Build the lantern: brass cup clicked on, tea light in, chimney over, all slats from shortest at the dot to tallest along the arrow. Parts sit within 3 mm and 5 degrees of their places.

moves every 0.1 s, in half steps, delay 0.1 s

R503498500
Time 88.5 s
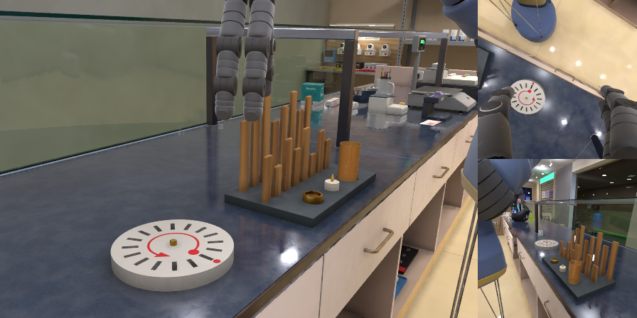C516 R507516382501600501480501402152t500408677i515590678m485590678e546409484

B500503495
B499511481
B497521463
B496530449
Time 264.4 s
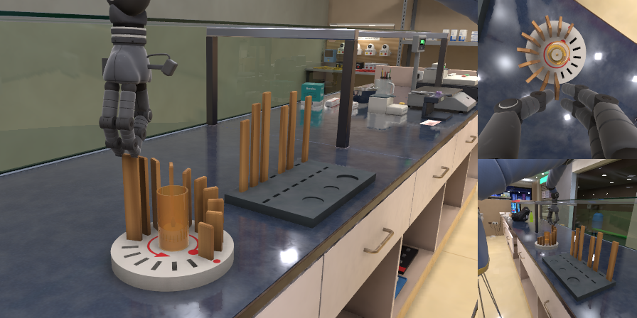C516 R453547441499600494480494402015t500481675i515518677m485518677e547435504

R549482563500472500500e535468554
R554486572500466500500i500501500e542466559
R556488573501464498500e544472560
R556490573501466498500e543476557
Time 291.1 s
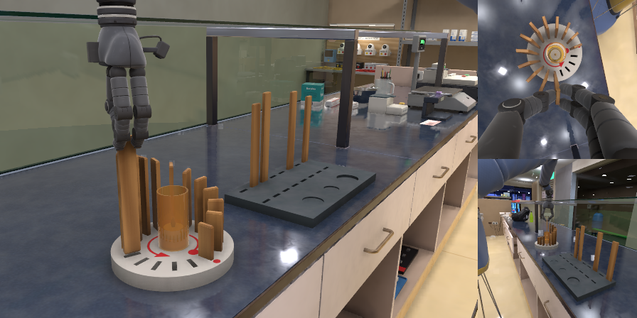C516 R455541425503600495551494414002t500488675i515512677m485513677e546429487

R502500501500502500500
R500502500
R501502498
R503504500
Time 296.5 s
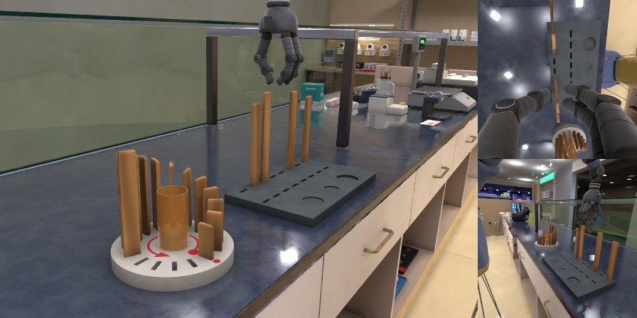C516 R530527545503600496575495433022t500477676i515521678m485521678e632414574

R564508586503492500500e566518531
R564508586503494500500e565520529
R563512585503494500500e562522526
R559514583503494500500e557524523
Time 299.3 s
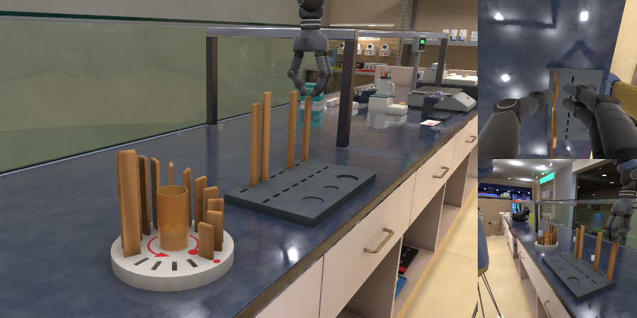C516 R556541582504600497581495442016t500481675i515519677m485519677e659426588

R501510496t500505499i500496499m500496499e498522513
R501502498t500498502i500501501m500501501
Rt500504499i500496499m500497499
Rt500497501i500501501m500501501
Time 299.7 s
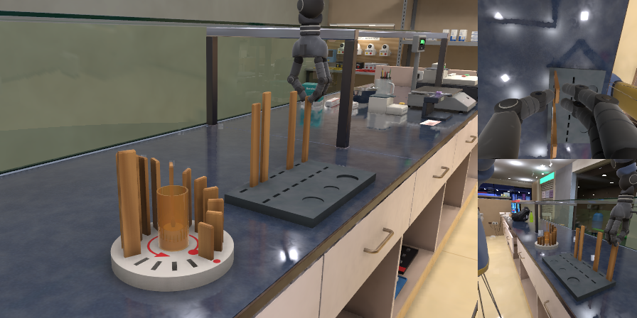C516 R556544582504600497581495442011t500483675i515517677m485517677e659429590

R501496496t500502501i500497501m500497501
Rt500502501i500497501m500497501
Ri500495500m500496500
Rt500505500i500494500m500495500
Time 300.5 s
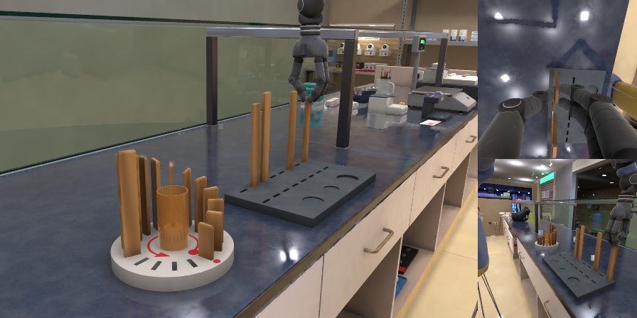C516 R556544582504600497581495442005t500484677i515512679m485512679e659429590

Rt500519491i500486494m500486494
R502488497i500486494
R502474497
R501458496
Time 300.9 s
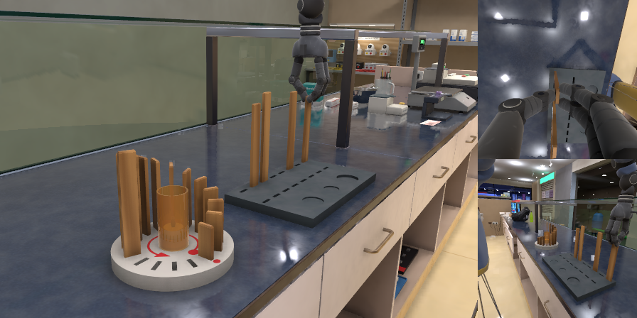C516 R556543582504600497581495442002t500487676i515511678m485512677e659429590

R500448490
R496452471
R493462447
R488470423e481476485
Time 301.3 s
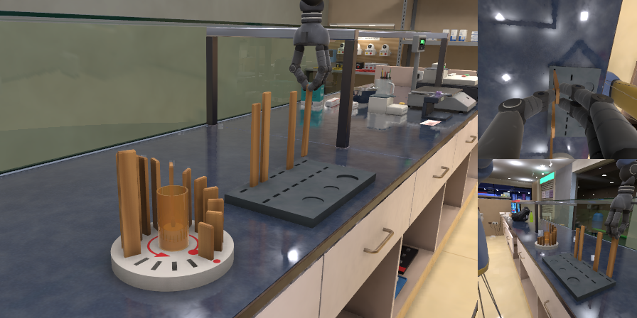C516 R556534580504600497581495442002t500487676i515511678m485512678e660426588

R482472407e474474482
R476474398e465476480
R472476397e458480480
R466478398e452480478
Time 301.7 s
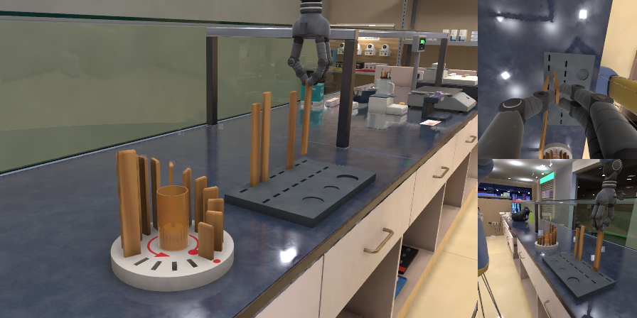C516 R552529561504600498581495442002t500487676i515511678m485512678e654419583

R462480400e446480477
R459480401e442480474
R458480400e441482473
R459480401e440484470
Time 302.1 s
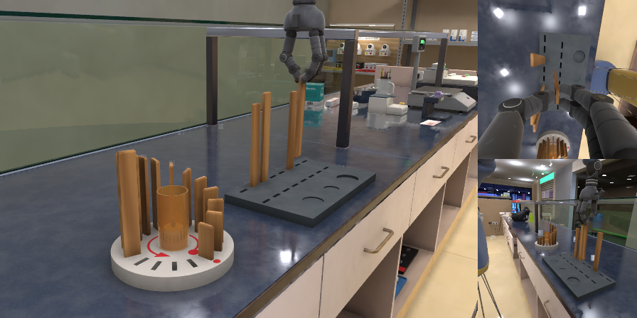C516 R544525540504600498581495442002t500487676i515511678m485512678e642413576

R459480401e440486468
R457482401e436488465
R455482403e436488463
R457482401e437488461
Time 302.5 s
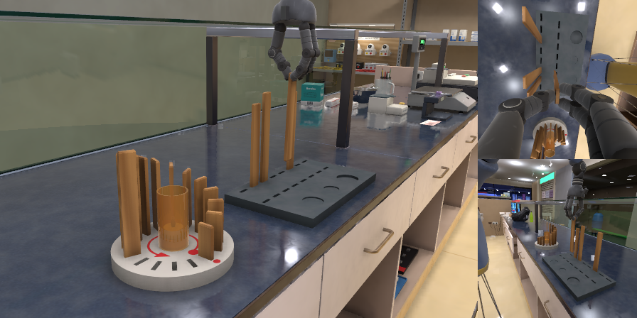C516 R533520516504600498581495442002t500487676i515511678m485512678e623407565

R459482401e438488459
R458482403e439490455
R457482404499502502500e438492452
R458482403e438494449
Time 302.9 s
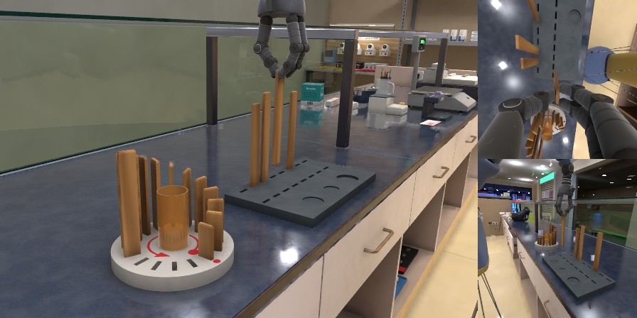C516 R523517494504600498581495442002t500487676i515511678m485512678e609403553

R457482401e439494448
R457484401e438496445
R455484403e439498440
R457484404e443498438
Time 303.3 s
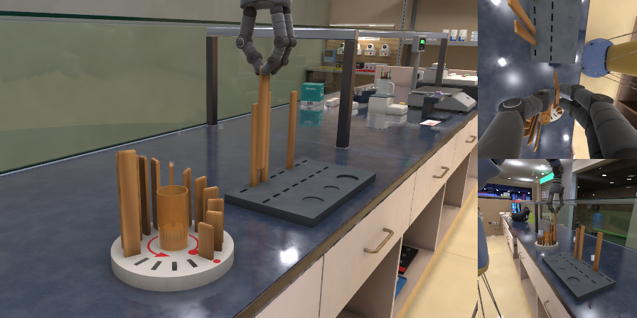C516 R514514476504600498581495441002t500487676i515511678m485512678e598401543

R457484404e445500435
R455486403e445502432
R454490405e444504429
R452496405e443508428
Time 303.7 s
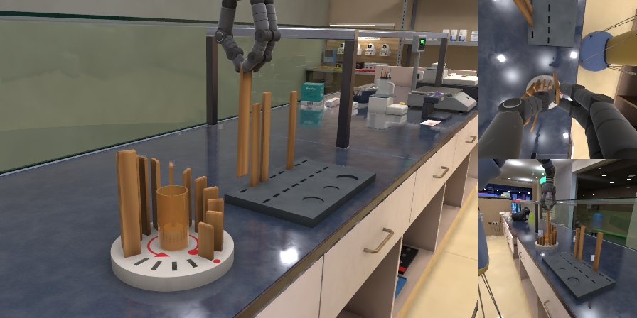C516 R504511455504600498581495441002t500487676i515511678m485512678e585400526

R449502406e442514426
R445510411e442520423
R442518416e442526423
R437528422e442532426
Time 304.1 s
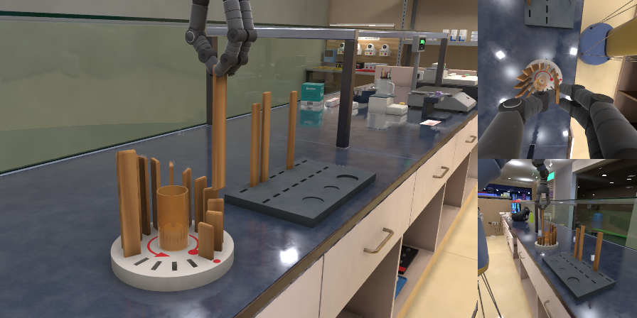C516 R492512434504600498581495441002t500487676i515511678m485512678e573402508

R432538433e441540427
R425548450499500502500e442546433
R421552467e447550439
R427552483
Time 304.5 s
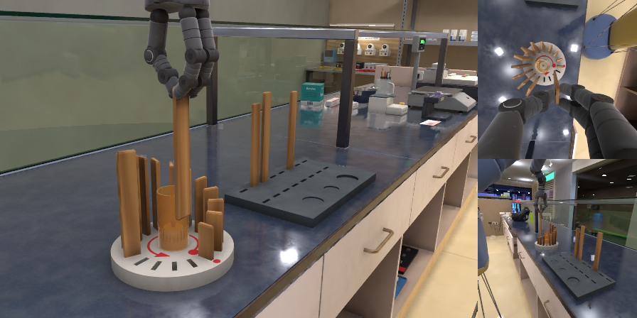C516 R477520420505600497581494441002t500487676i515511678m485512678e560410491

R437548495
R456542504
R474536506500498503500
R489528505
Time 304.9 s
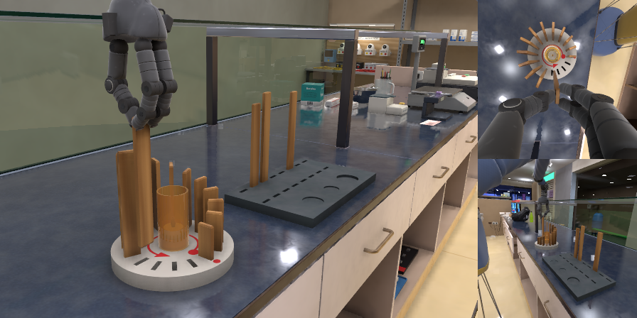C516 R462532417505600497581494441002t500487676i515511678m485512678e551420481

R499518502
R502506501
hold
hold
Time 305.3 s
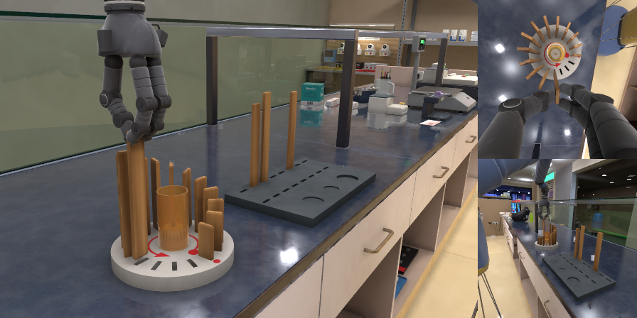C516 R461536418504600497581495442002t500487676i515511678m485512678e549423481

R503498500
hold
R504498501
R505498503
R503498502
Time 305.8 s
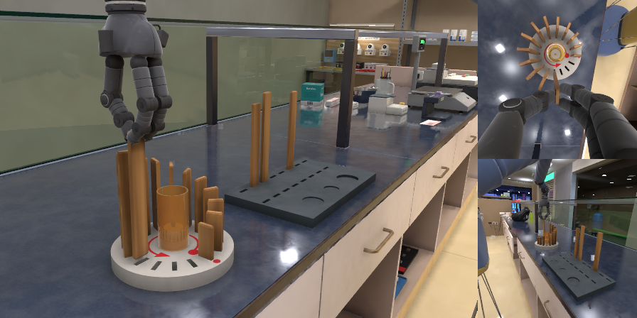C516 R461537418504600497581495442002t500487676i515511678m485512678e549423482

hold
hold
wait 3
R502500497500502500500
R502504497500506500500
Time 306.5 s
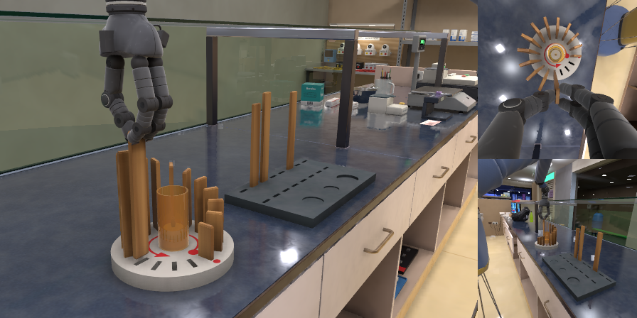C516 R461537418504600497581495442002t500487676i515511678m485512678e550423482

R502506497500506500500
R502506497
R502504497
R503502500
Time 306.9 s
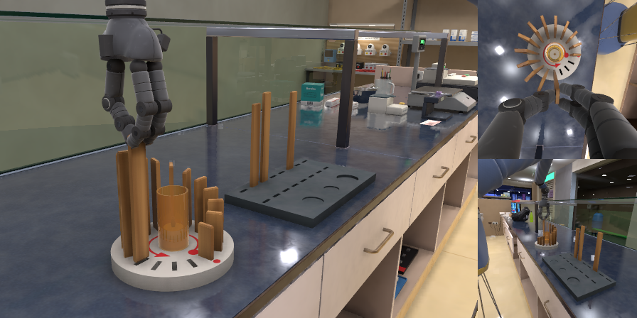C516 R461538418504600497579495439002t500487676i515511678m485512678e549424483

R503502500
R503504500
R501504498
R500506500
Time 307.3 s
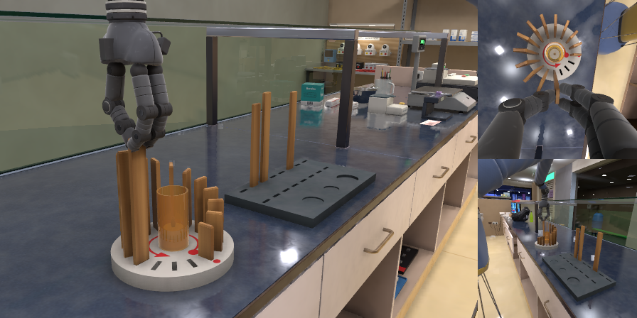C516 R461540418504600497579495439002t500487676i515511678m485512678e548425483

R500508500498500499500
R502508501
R500508503
R499508502
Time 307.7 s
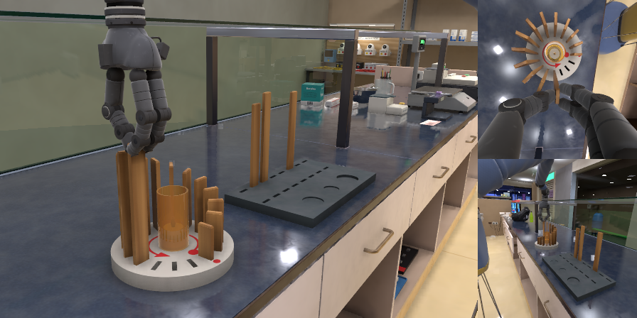C516 R461542418505600496579494439002t500487676i515511678m485512678e547426484

R500508500
R503506500
R503502500
hold
